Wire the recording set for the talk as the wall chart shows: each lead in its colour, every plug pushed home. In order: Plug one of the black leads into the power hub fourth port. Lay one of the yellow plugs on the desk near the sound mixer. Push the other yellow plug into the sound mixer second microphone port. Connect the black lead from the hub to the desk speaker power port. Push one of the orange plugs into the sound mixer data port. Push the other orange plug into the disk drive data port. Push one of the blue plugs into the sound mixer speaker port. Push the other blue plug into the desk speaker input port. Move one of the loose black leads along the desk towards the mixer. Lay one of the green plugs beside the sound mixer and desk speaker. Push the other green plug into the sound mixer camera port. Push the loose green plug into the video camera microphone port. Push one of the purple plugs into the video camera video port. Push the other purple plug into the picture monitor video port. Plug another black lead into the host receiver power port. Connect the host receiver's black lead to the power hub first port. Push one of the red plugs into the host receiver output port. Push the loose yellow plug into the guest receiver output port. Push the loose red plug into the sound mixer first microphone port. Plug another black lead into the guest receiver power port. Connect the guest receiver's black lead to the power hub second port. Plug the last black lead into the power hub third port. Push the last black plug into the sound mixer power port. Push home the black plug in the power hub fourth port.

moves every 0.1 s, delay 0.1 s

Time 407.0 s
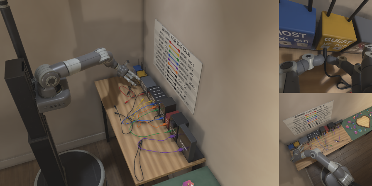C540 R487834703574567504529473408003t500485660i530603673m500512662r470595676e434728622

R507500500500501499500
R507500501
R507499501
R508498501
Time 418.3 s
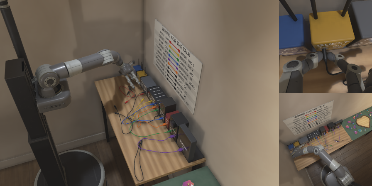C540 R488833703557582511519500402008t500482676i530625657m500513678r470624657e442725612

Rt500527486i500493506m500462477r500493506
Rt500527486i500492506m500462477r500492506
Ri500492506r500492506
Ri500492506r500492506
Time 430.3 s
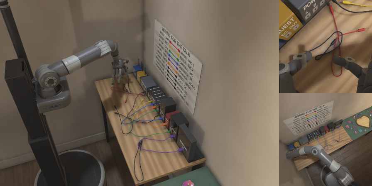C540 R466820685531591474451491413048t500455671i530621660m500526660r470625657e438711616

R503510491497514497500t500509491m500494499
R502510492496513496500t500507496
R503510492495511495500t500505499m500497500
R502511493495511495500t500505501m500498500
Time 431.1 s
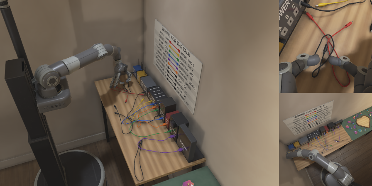C540 R469830678528583451421490439017t500476658i530621660m500517660r470625657e428726628

R502507496496505497500t500501500
R502507496497503498500t500502498i500503498m500495498r500498502
R502508496497501499500t500502499i500504496m500500501r500500499
R502507496498501498500t500503498i500502498m500496498r500498502
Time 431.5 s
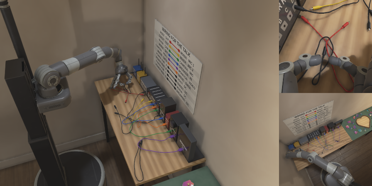C540 R469833676527579445417490445014t500479658i530621660m500516660r470624657e425731630

R501507496498501498500t500502501i500502498m500502501r500501499
R502504497t500501501
hold
R500500500r500503497
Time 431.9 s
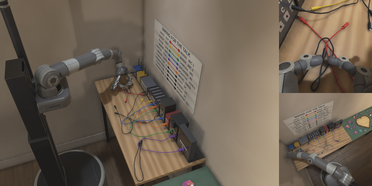C540 R470835674528577443416490446011t500481658i530624657m500515660r470623658e423735632

hold
Rr500504496
hold
R500501500t500503500m500497500r500502498
R500505501500502500500t500504498i500498502m500494497r500501499
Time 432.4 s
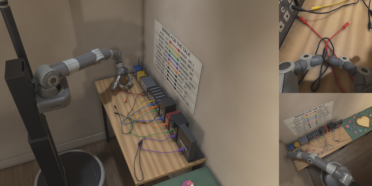C540 R470835674528577443416490446012t500481658i530624657m500516660r470622659e423735632

R501510502500503500500t500503500i500501500m500498500r500503497
R501512502t500504498i500498502m500494497r500502498
R500512500t500500501i500501499m500501501r500504496
R500510499r500505496
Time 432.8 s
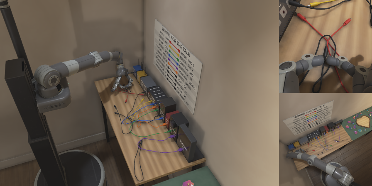C540 R470840675526577442415490449002t500485657i530622659m500511658r470620661e418743633

R501507499t500499501m500503502
R502504497
R502502495r500501499
R502502495
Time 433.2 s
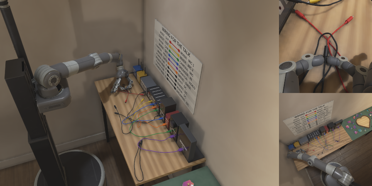C540 R471842674526577442415490448005t500484658i530623659m500513660r470625657e418745633

R502503496
R501502498
hold
hold
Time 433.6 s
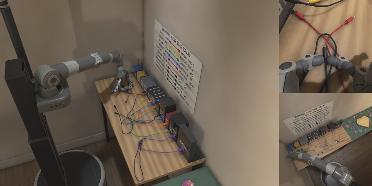C540 R471843673526577442415490448005t500485658i530623659m500513660r470625657e420744632

Rt500504500i500502498m500496500
Rt500505500m500495500
Rt500501500m500499500
Rt500507496i500500499m500488493r500497503
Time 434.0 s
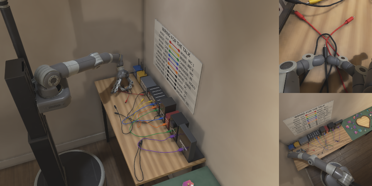C540 R471843673526577442415490448004t500486659i530622660m500513661r470625657e420744632

Rt500513492i500497502m500479486r500493506
Rt500518488i500494505m500472480r500493506
Ri500494504r500492507
Ri500495503r500492506
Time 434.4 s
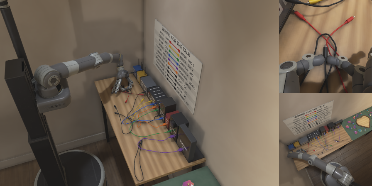C540 R471843673526577442415490448004t500486659i530614666m500513661r470622659e420744632

Ri500496503
Rr500492506
hold
Ri500501499m500473481r500495504
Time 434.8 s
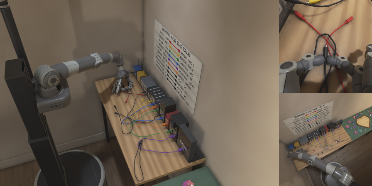C540 R471843673525577442415489448004t500485659i530608670m500512661r470620661e420744632

Rt500513491i500504497m500479487r500496503
Rt500504496i500507495m500493495r500501499
Rt500497499i500510492m500503499r500504496
Rt500495499i500509493m500505499r500504496
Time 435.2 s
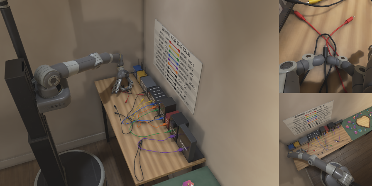C540 R471843673525577442415489448004t500485659i530613666m500512661r470621660e420744632

hold
Rt500495500i500507494r500501500
hold
Rt500497501i500505496r500500501
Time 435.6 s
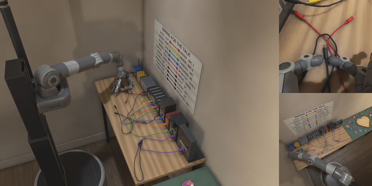C540 R471843673526577442415490448012t500482657i530619662m500517660r470625656e420744632

R500500499i500505496r500501500
R500500498i500505496m500500501r500503498
Ri500503497
R501501498r500499501
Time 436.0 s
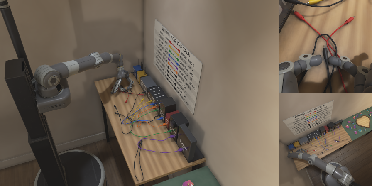C540 R471843672526577442415490448014t500480657i530623658m500517660r470627655e420743632

Rr500500499
Rt500504501m500495500r500499500
Rt500505501
Rt500505500m500494499r500501499
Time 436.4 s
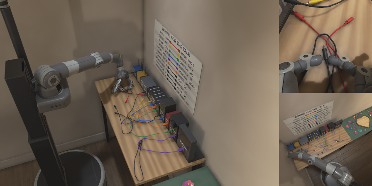C540 R471843672526577442415490448008t500482658i530625657m500514661r470623659e421743632

Rt500505500m500494500
R500502499t500502498i500499501m500495497
Rt500503498i500496503m500494497r500499500
Rt500505497i500494505m500492496r500498501
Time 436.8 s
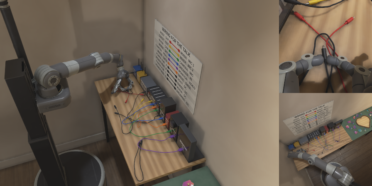C540 R471843672526577442415490448005t500483658i530624657m500512661r470623659e421743632

Ri500493506m500492496r500498502
Rt500506497i500495504m500491495r500498502
Ri500495504r500497502
Rt500507496i500495503m500490494
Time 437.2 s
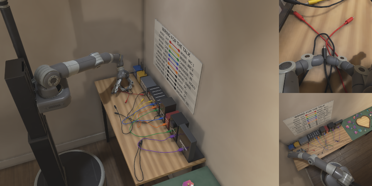C540 R471843672525577442415489448005t500483658i530617663m500511660r470622660e421743632

R501495499
R502483500t500508496i500497502m500489494r500492506
R504475501500496500500i500497502m500488493r500492506
R504475501500488501500t500509495i500495503m500487492r500492506
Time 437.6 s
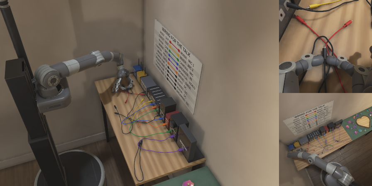C540 R472837672527577443417490446004t500484658i530612666m500511660r470615665e424735630

R505479502499481502500i500493505r500492505e518467488
R507483502497475503500i500493504m500485492r500492505e517471485
R508488502497472503500t500510494i500493504m500485491r500492505
R508491502497471503500i500494503m500484491r500492504
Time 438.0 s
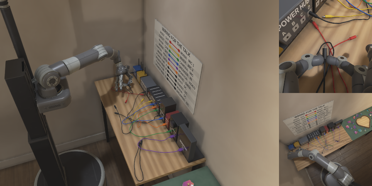C540 R475829673544577453442485420004t500484659i530604672m500511660r470606671e432721624

R509494502496470502500t500511494i500497502m500483490r500495503
R510497502496470501500t500512493i500500501m500483489r500499501
R511500503497470501500i500502499m500482489r500502499e517489479
R513502503497470501500m500481488
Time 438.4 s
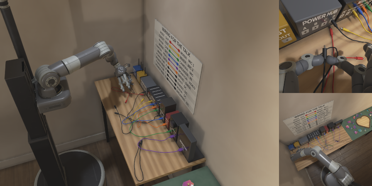C540 R480827675558576470479479405004t500484659i530602673m500511661r470602673e436715619

R514506503496472501500t500513492
R516508504497474500500m500480487
R517511505498479499500
R518513505499488500500t500514491i500499501m500479486r500499501e508512489
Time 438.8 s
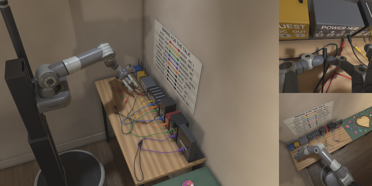C540 R487831678566575493522472406004t500484659i530603672m500511661r470603672e444713609

R514511504500496500500
R508506502t500515491i500497501m500477485r500497501
R501501500501500500500t500515490i500496502m500477484r500496502
Rt500512492i500494503m500481488r500494503
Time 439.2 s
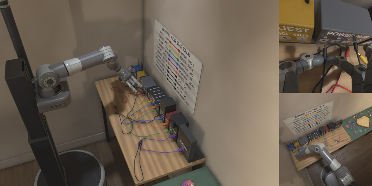C540 R491834679566575496526472407004t500484659i530601673m500511661r470601673e445717608

Rt500509494i500493503m500487492r500493503
Ri500495502r500495502
R500501501
R504502503500498500500
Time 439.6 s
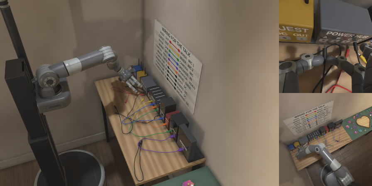C540 R491834679566575496526473407004t500484659i530594676m500511661r470594676e445716608

R507503504500497500500
R508502503
R506500502500499501500
R505499503
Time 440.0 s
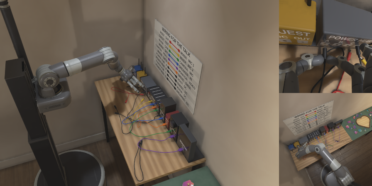C540 R494835680566575498528472408004t500484659i530594676m500511661r470594676e445718608

R506499502
hold
Rt500511493i500501500m500483490r500501500
Rt500513492m500481488
Rt500514491m500479486
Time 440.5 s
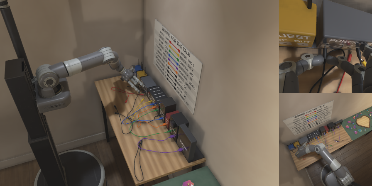C540 R495835681565576498529473408004t500484659i530594676m500511661r470594676e445718607

Rt500517489m500475483
R503499500500502499500t500518488m500473481
R503499500500503499500
R505499499500502500500
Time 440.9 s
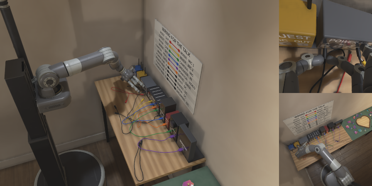C540 R495835681566575497527473408004t500484659i530595676m500511661r470595676e445718608

R507498498
R508499498500501500500
R508500498
R507500499
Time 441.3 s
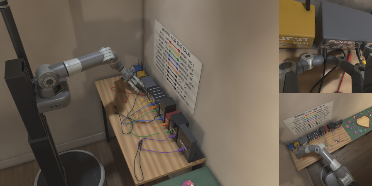C540 R495835681565576496526473407004t500484659i530595676m500511661r470595676e444719608

R507500499
R507500500
R508499501
R509498500
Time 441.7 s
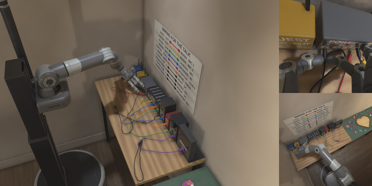C540 R496835681565576496526473407004t500484659i530596676m500511661r470595676e444719609

R509498499
R511499498500501499500
R512500498500503499500
R512500500500504499500
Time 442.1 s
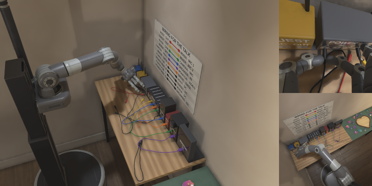C540 R496835681565576495524473407004t500484659i530595676m500511661r470595676e444719609

R511499501500503499500
R507499500
R504499499
R504499499500500500500
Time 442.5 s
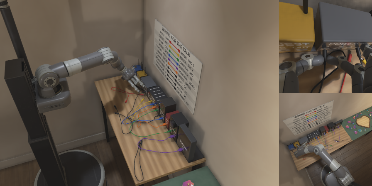C540 R497835682565575493521473406004t500484659i530596676m500511661r470595676e443721611

R504499499
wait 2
R502500500
R501500500t500514492m500478486
R500501500t500505498m500492496
Rt500499500m500501500
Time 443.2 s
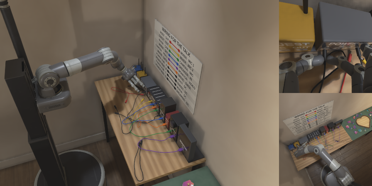C540 R497835682565575492521473406004t500484659i530596676m500511661r470595676e443721611

Rt500497500m500502500
Rt500496500m500504500
Rt500495500m500505500
Rt500498499i500512493m500505499r500514492
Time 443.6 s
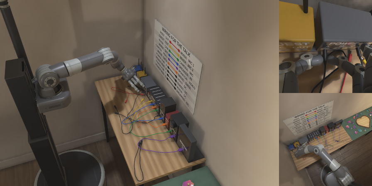C540 R497835682565575492520473406009t500481659i530596676m500514661r470595676e443721611

Ri500516491m500503499r500517491
Ri500523485r500520488
R500499500i500519487r500516489
Ri500512491r500512491
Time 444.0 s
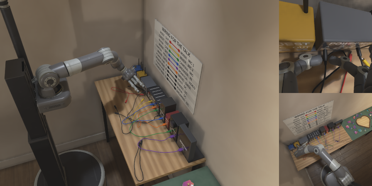C540 R497835682565575492521473406014t500480658i530618662m500517660r470617664e443721611

R499501499501497496500i500506495r500507494
R497503498502493492500t500501500r500504496e502498497
R496504497502492491500r500503497
R497504497502492491500r500504496
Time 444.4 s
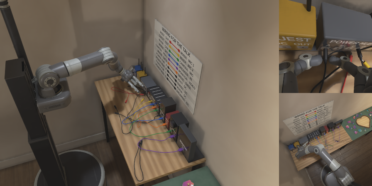C540 R496836682571570498525473407014t500480658i530624657m500517660r470621660e443720610

R498503499502495495500
hold
hold
Rt500504500m500496500r500503497
Rm500495500
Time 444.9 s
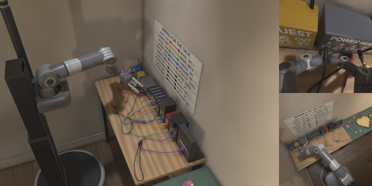C540 R495836681575566504529473408013t500481658i530624657m500517660r470621660e444720610

Rt500504500m500495500
Rt500504500m500495500r500504496
Rt500499500m500499499
Rt500501499i500498502m500495497r500503497
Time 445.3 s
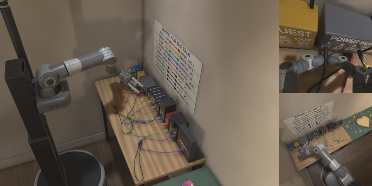C540 R495836681575566504529473408006t500485658i530624657m500514661r470620661e444720610

Rt500503498i500496504m500493496r500502498
R500498500i500495504m500494497r500502498
R500497500i500498502m500495498r500502498
R501497500
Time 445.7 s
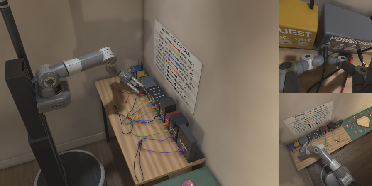C540 R495836681575566504529473408005t500485658i530619662m500513660r470618663e444720610

Ri500502498m500494497r500502498
Rt500504498m500493497
Ri500499501m500492496r500503498
Rt500505497i500496503r500503497
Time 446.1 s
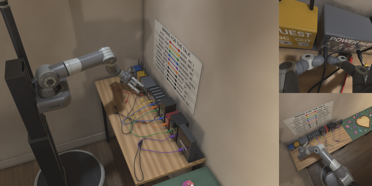C540 R495836681575566504529473408005t500485658i530620661m500512660r470615665e444719610

R500499499500499499500t500506497m500491496r500503498
R499499497500497499500i500498502m500490495r500500499
R501499497t500507496i500497502m500489494r500496503
R503498498500500500500t500508496i500495503m500488494r500494504
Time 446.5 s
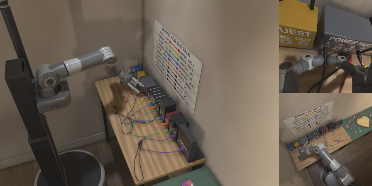C540 R495835681575565506531473409004t500485658i530616664m500512660r470616664e444718609

R504499499i500494504m500487493r500492505
R505500499t500509495i500493505m500486492r500492505
R505501499i500492505r500492505
R505501501i500495503m500485491r500493504
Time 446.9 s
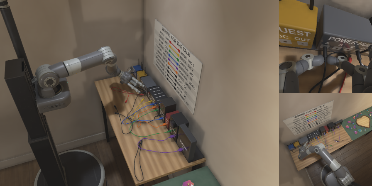C540 R495835680575565506531472409004t500485658i530609669m500512661r470609669e444718609

R505500502t500510494m500484490r500495503
R505498502i500499500m500483490r500497502
R506497501t500511494r500498501
R507498500m500482489
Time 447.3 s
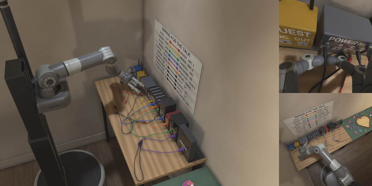C540 R496835681575565505530472409004t500485658i530604672m500512660r470606671e444719609

R508499500500502500500t500512493
R510500500500503500500m500481488r500498501
R510500501500503500500
R510500502500503499500t500513492i500499501m500479487r500497502
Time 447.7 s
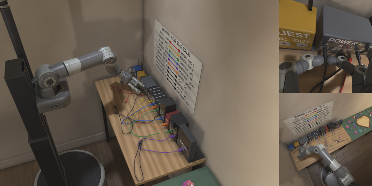C540 R496836681575566503528472408004t500485658i530604672m500512660r470605671e444719610

R507499502
R504499501t500514492i500497502m500478486r500496502
R503499501501501500500
Rt500515491i500497501m500477485r500496502
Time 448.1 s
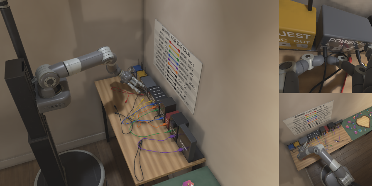C540 R496836681576565502526472408004t500485658i530602673m500512660r470602672e443720611

Ri500497501m500476484r500497502
hold
Rt500516490i500498501m500475483r500496502
R502500500
R500500500i500498501m500474482
Rt500512492i500506497m500481487r500505498
R499501500t500502497i500516491m500494495r500517490
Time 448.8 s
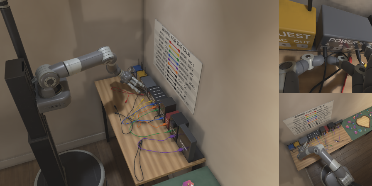C540 R496836681576565502526472407004t500485658i530598675m500512661r470599674e443720611

Rt500496500i500521487m500505499r500520487
Rt500495500i500518487m500506499r500517488
R500500500t500494500i500513490m500507500r500513490
Rt500497500m500504501r500507494
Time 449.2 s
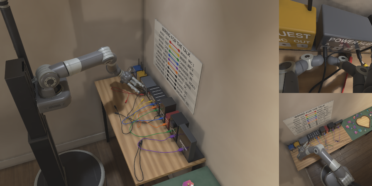C540 R496836681576565502526473407009t500483658i530617663m500515659r470618663e443720611

Rm500501501
hold
Rr500503497
hold
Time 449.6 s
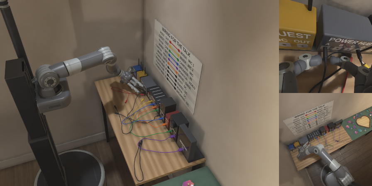C540 R496836681576565502526473407016t500479657i530625657m500518660r470622659e443720611

hold
R498491498500502502500
R496483496499505504500e503489495
R496483494499511506500
R495488493500516507500r500502498
